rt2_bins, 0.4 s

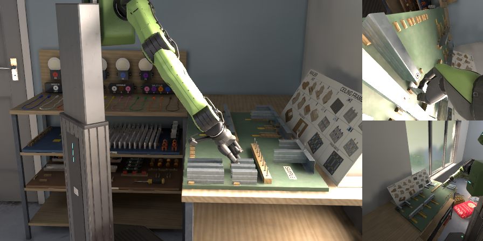R 150 -681 49, 31 -56 -77, 73 66 -19, 3, tips 15 38 125, 23 57 125, 6 54 126, -10 40 66. Base. Camera -792 -1576 579, 59 76 -28, 79 -61 0

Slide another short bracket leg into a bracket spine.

0 128 128 128 128 128 128 255 128 132 127 128 126 127 128 127 127 128 128 128 128 128 128
